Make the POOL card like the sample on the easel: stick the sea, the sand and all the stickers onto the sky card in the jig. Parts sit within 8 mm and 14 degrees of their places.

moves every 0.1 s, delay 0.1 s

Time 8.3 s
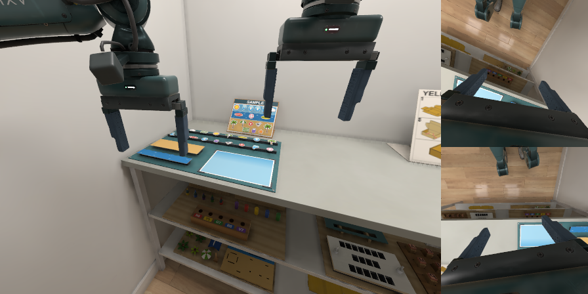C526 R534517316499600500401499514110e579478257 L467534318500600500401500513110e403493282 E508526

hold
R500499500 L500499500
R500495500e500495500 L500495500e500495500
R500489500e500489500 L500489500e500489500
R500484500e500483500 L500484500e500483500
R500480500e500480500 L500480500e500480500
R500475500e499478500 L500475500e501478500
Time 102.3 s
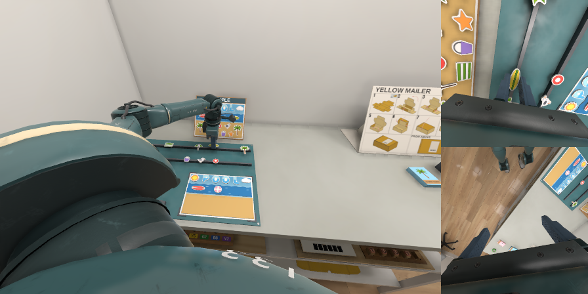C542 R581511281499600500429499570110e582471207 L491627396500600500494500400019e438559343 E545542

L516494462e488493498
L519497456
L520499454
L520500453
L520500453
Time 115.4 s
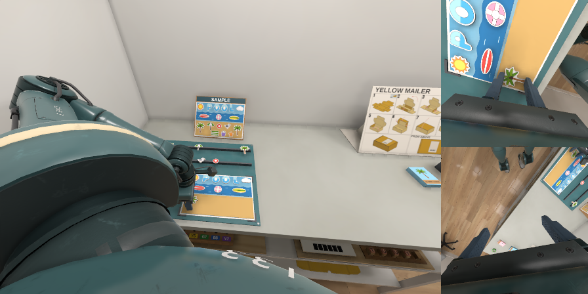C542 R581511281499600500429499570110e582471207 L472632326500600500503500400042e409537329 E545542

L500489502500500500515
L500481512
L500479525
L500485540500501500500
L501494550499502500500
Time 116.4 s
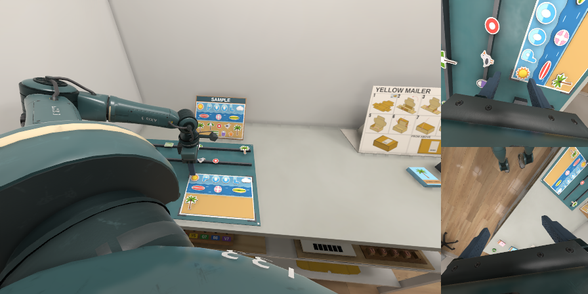C542 R581511281499600500429499570110e582471207 L472624365500600500499500400057e411541331 E545542

L500500555501502500500
L501502553501502500500
L501503550501502500500
L500503540500502500500
L499502529501502501500
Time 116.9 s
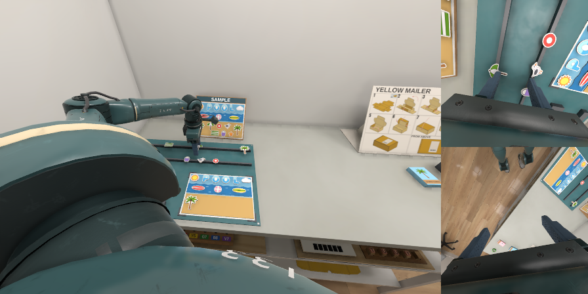C542 R581511281499600500429499570110e582471207 L472625389501600499496499400057e420551336 E545542

L500502518501502501500
L500501510501502500500
hold
L500500502
hold
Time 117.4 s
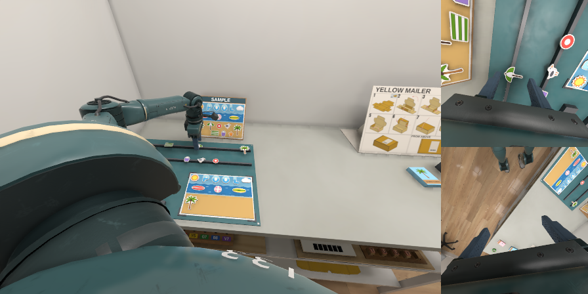C542 R581511281499600500429499570110e582471207 L472626396500600500493500400057e426555338 E545542

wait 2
L501507501500501500500
L501513502
L501513501
L500508500
hold
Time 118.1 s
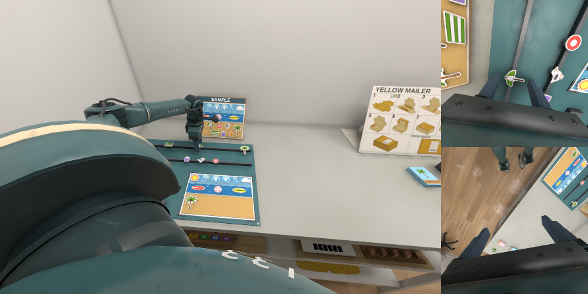C542 R581511281499600500429499570110e582471207 L472630396500600500492500400057e427557339 E545542

L500501500
hold
L500500500500500500483
hold
hold
hold
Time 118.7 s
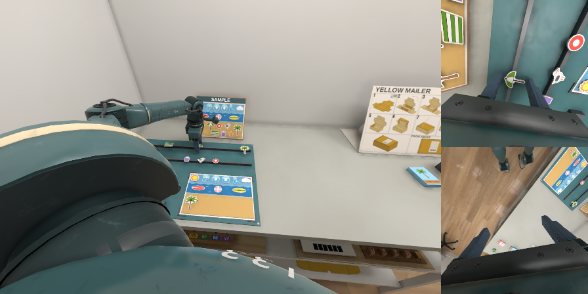C542 R581511281499600500429499570110e582471207 L472630396500600500492500400044e427557339 E545542

hold
hold
L500496501
L500489501
L501485492
L504486477
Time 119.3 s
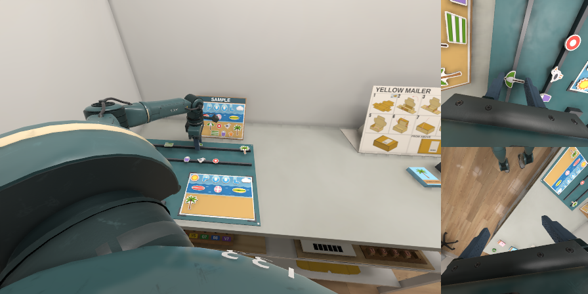C542 R581511281499600500429499570110e582471207 L472627396500600500493500400042e427556339 E545542

L507491462
L509496452
L510499446
L510500445
L510500445
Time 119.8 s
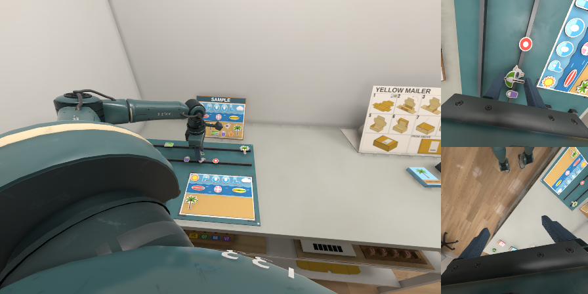C542 R581511281499600500429499570110e582471207 L477624374500600501492501400042e417548335 E545542

L510501445
L510501445
L511501445
L510504447
L509508451
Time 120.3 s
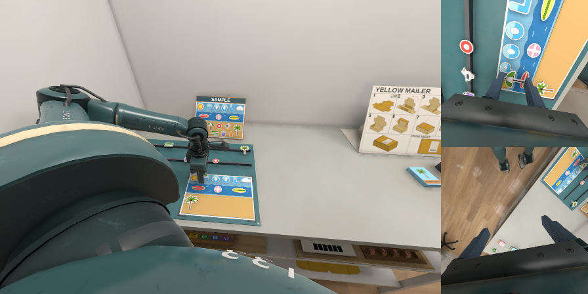C542 R581511281499600500429499570110e582471207 L483625343500600501492501400042e413544332 E545542

L508512459
L506513468
L504513479
L502512490
L500510497
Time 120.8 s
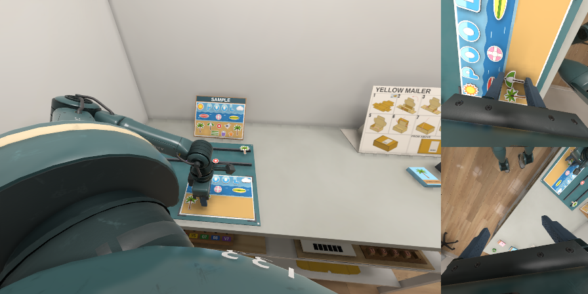C542 R581511281499600500429499570110e582471207 L485631328500600500492500400042e415550333 E545542

L500507500
hold
L500501501
hold
hold
hold
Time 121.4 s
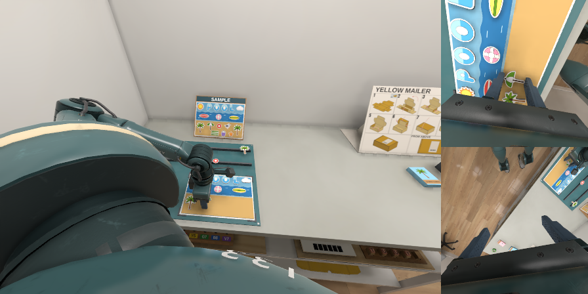C542 R581511281499600500429499570110e582471207 L485633328500600500492500400042e416551333 E545542

L500500500500499500504
hold
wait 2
L500497500
L500491500
L500489500500500500482
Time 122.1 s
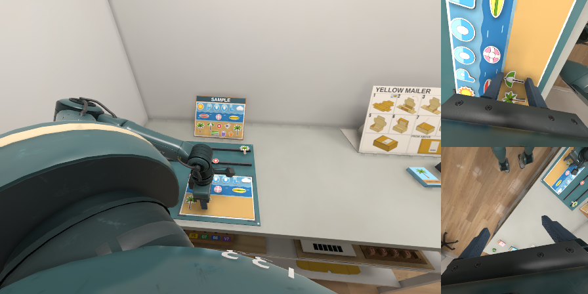C542 R581511281499600500429499570110e582471207 L485632328500600500493500400046e415550333 E545542

hold
hold
hold
hold
hold
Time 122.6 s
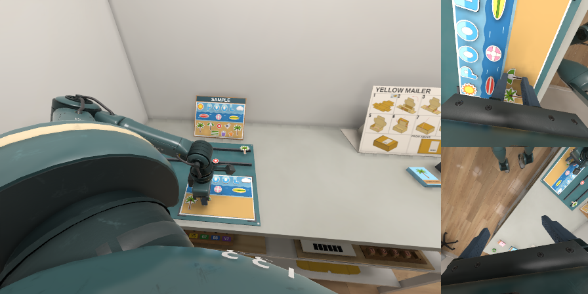C542 R581511281499600500429499570110e582471207 L485630328500600500493500400028e415549333 E545542

L500502500
L500506500
L500509500
L500508500
hold
L500504500
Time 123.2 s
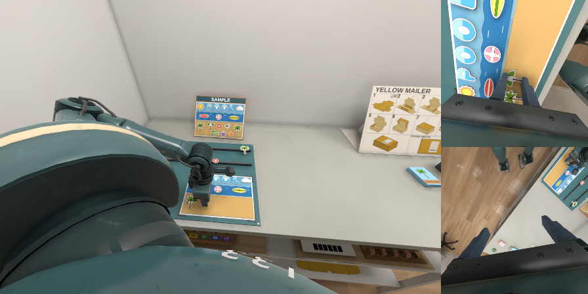C542 R581511281499600500429499570110e582471207 L485632328500600500493500400028e415551333 E545542

hold
hold
L500497500
L500489502500500500511
L503481513
L505479525
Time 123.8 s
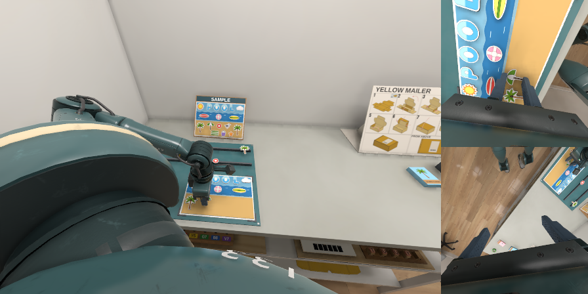C542 R581511281499600500429499570110e582471207 L486628330500600500493500400039e415549333 E545542

L507486539
L508494549e509502506
L509499554
L509500555
L509502552
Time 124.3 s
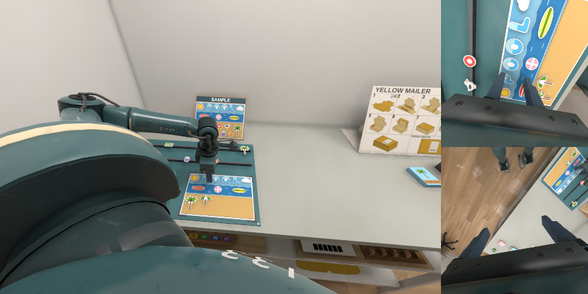C542 R581511281499600500429499570110e582471207 L490625355500600500493500400039e420551336 E545542

L509502548
L507502539
L504502528
L502502517
L501502509
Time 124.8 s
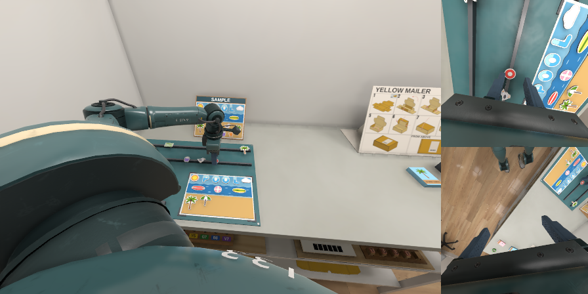C542 R581511281499600500429499570110e582471207 L493626372500600500493500400039e426556338 E545542

L501501504
hold
hold
hold
L501507501
L502514502
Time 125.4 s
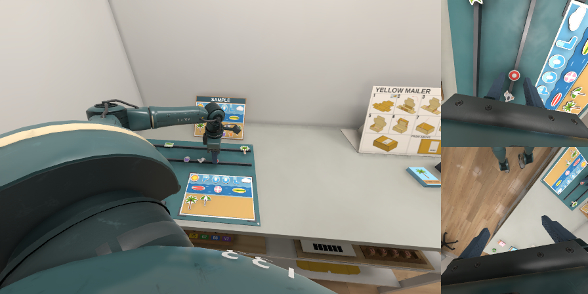C542 R581511281499600500429499570110e582471207 L493627374500600500493500400039e428557339 E545542

L502513502
L500507501
L500503500
hold
hold
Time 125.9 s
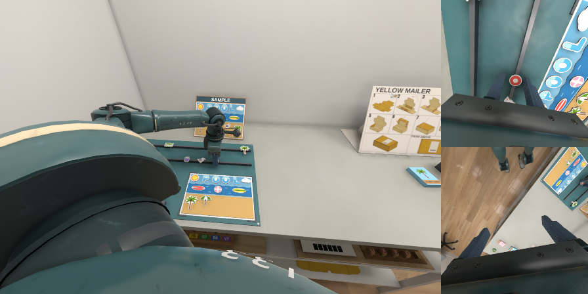C542 R581511281499600500429499570110e582471207 L493631374500600500493500400039e429559339 E545542

L500500500500501500483
hold
hold
hold
L501499501
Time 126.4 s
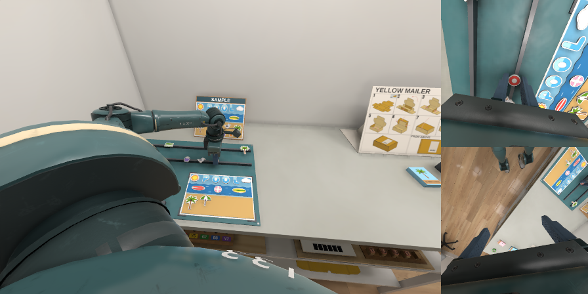C542 R581511281499600500429499570110e582471207 L493631374500600500492500400024e429559339 E545542

L501493500
L500486497
L500485484
L501488469
L503494456
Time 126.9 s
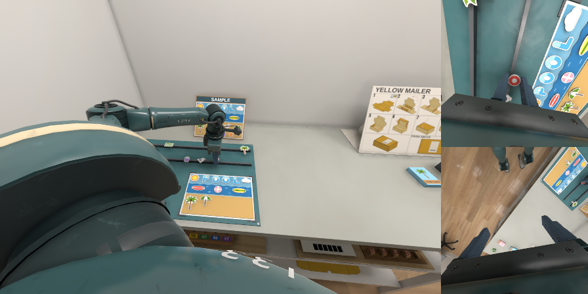C542 R581511281499600500429499570110e582471207 L494625368500600500492500400024e426556338 E545542

L504498448
L504501444
L503502445
L503506449
L503510454
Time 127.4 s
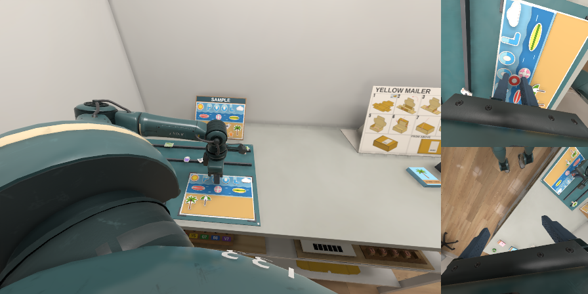C542 R581511281499600500429499570110e582471207 L496625343500600501492501400024e423555337 E545542

L503512462
L502512472
L501512484
L500511494499500500500
L500508500
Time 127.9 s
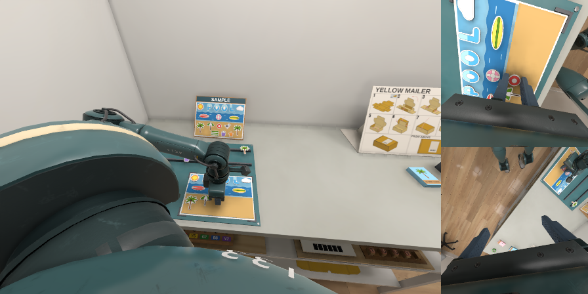C542 R581511281499600500429499570110e582471207 L497632328500600500492500400024e424560336 E545542

L500505501
L500503501
L500501500
hold
hold
hold
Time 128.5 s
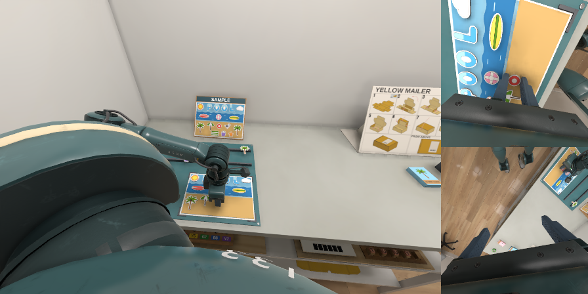C542 R581511281499600500429499570110e582471207 L497633328500600500493500400024e424561336 E545542

L500500500500500500505
hold
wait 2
L500499500
L500494500
L500489500
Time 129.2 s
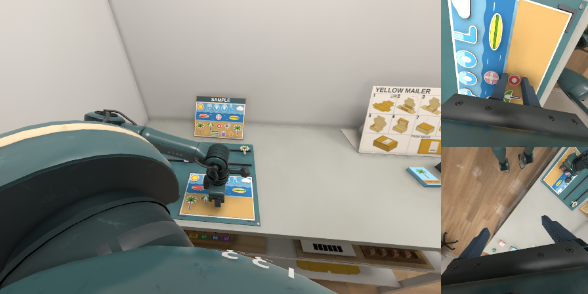C542 R581511281499600500429499570110e582471207 L497632328500600500492500400029e424560336 E545542

L500491500
hold
hold
L500500500500500500483
hold
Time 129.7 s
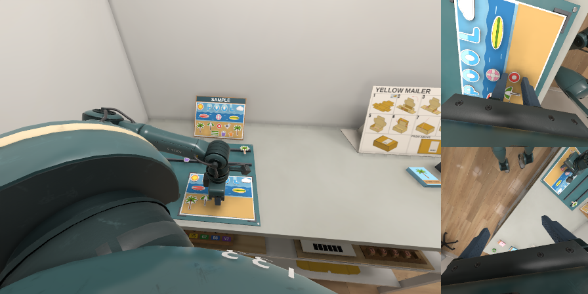C542 R581511281499600500429499570110e582471207 L497630328500600500493500400029e424560336 E545542

hold
hold
L500501500
L500505500
L500508500
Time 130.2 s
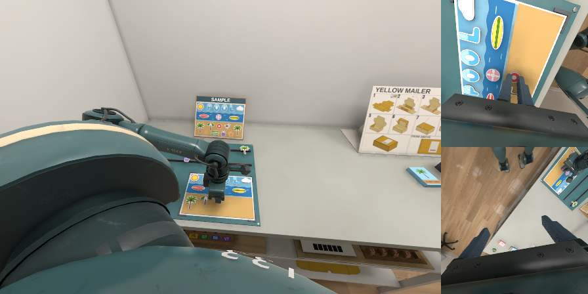C542 R581511281499600500429499570110e582471207 L497631328500600500493500400012e424560336 E545542

L500508501
L500506501
hold
hold
hold
L500496500
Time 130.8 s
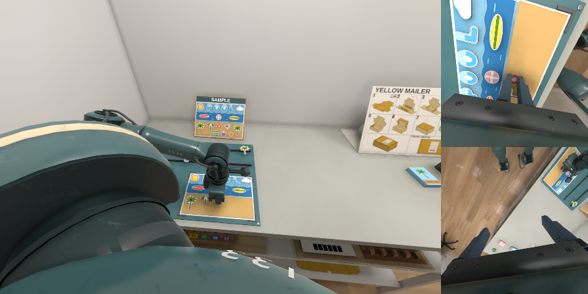C542 R581511281499600500429499570110e582471207 L497633328500600500492500400012e424561336 E545542

L499489502500500500531
L496482510
L492480520
L488486531500504500500
L484493540500508500500
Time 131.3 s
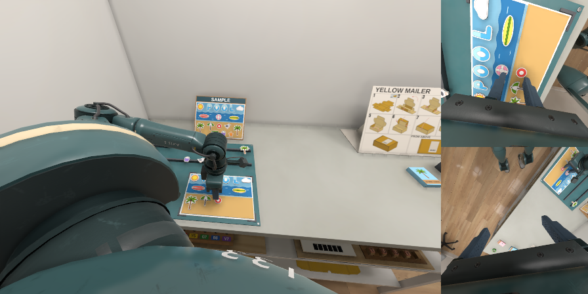C542 R581511281499600500429499570110e582471207 L494625336500600500491500400043e420554336 E545542

L482498544500510500500
L482500545500510500500
L482501544500510500500
L482501544500510500500
L483501543501510500500
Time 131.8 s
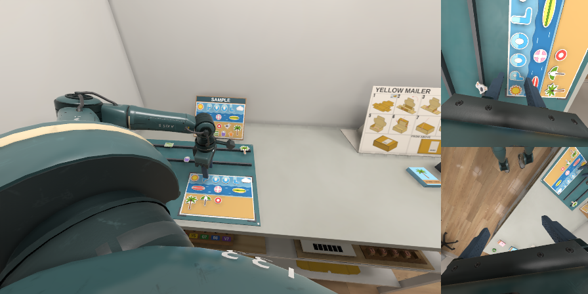C542 R581511281499600500429499570110e582471207 L484625359500600499473499404043e417548334 E545542

L484502540501510500500
L487502531500510500500
L491502523500510500500
L495502514501510500500
L497501507501510500500
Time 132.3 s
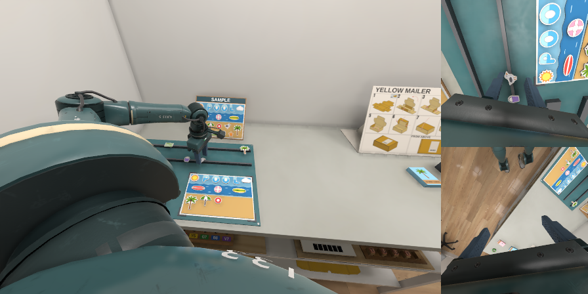C542 R581511281499600500429499570110e582471207 L478626373500600499458500409043e418549335 E545542

L499501503
L499500501500502500500
hold
hold
hold
L500508501
